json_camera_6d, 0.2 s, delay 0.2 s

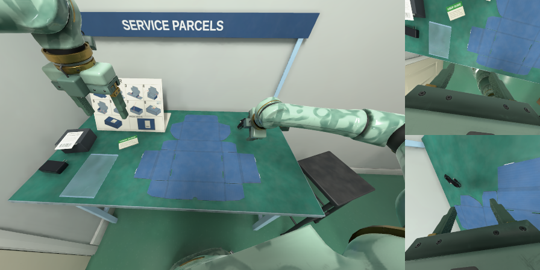R 206 -25 600, 2 19 98, -4 98 -19, 77. L -254 -61 357, -8 63 77, 100 9 3, 80. Base. Head -15 46. Camera 586, 0 -69 -72
{"right": {"position": [0.206, -0.025, 0.600], "rotation": [0.999, 0.030, -0.030, -0.035, 0.982, -0.187], "gripper": 0.077}, "left": {"position": [-0.254, -0.061, 0.357], "rotation": [0.047, -0.772, 0.634, 0.996, 0.086, 0.031], "gripper": 0.080}, "base": [0.000, 0.000, 0.000], "head": [-0.268, 0.806]}

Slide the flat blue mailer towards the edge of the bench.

{"right": {"position": [0.206, -0.010, 0.614], "rotation": [0.999, 0.027, -0.034, -0.033, 0.982, -0.189], "gripper": 0.044}, "left": {"position": [-0.255, -0.040, 0.463], "rotation": [0.574, -0.683, 0.452, 0.807, 0.566, -0.170], "gripper": 0.049}, "base": [0.000, 0.000, 0.000], "head": [-0.268, 0.806]}
